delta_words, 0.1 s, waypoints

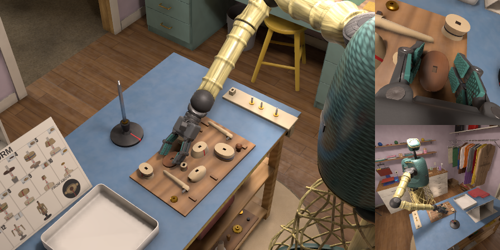R -85 1361 1157, -51 66 -55, -74 -1 67, 58. Base. Camera 1400, -1 72 69, 100 2 0

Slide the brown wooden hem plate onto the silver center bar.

R down 1 tipaway 0 close 11 B500500500
